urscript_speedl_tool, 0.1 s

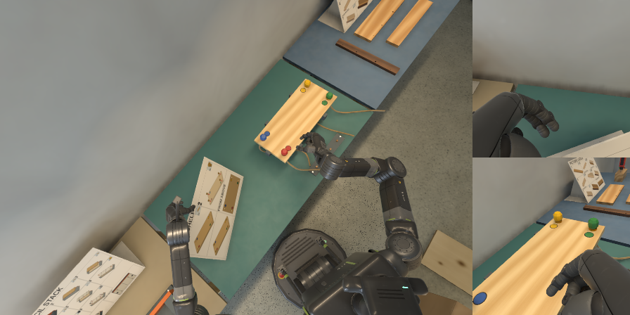R 143 1049 407, -61 74 28, 43 0 91, 17, tips 15 24 125, 15 69 126, 7 44 74, -10 41 66, -22 39 60. L -338 1011 139, 30 86 41, 95 -25 -18, 44, tips 15 -17 124, 23 -76 126, 6 -76 125, -10 -40 67, -22 -39 60. Base. Camera 2162, -12 94 32, 99 13 0

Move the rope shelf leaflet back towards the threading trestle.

speedl(in_tool([0.000, 0.000, 0.000, 0.00, 0.00, 0.00]), a=5) # right
rq_move(210) # right
set_thumb([0.000, 0.000, 0.000]) # right
set_index([0.000, 0.000, 0.000]) # right
set_middle([0.000, 0.000, 0.000]) # right
set_ring([0.000, 0.000, 0.000]) # right
set_little([0.000, 0.000, 0.000]) # right
speedl(in_tool([-0.039, 0.023, 0.150, 0.04, -0.01, 0.11]), a=5) # left
rq_move(154) # left
set_thumb([-0.001, -0.051, 0.000]) # left
set_index([0.000, 0.058, 0.000]) # left
set_middle([0.000, 0.042, 0.000]) # left
set_ring([0.000, 0.000, 0.000]) # left
set_little([0.000, 0.000, 0.000]) # left
set_base([0.000, 0.000, 0.00])
